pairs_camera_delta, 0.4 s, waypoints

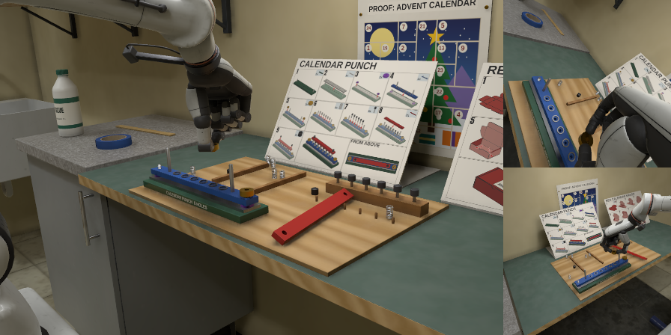R -74 -35 990, 7 95 30, 23 -31 92, 9, tips 24 44 154, 25 85 156, 9 63 90, -15 60 80, -31 60 72. Base. Camera 1229, -5 -96 -28

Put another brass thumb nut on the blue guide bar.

position x=-98 y=-38 z=+109 rotation rx=+0.2 ry=-10.7 rz=-2.7 grip=-9 thumb thumb_x=+1 thumb_y=+8 thumb_z=-3 index index_x=+1 index_y=-8 index_z=-3 middle middle_x=+0 middle_y=+0 middle_z=+0 ring ring_x=+0 ring_y=+0 ring_z=+0 little little_x=+1 little_y=+0 little_z=+0 | base forward=+0 left=+0 turn_left=+0.0
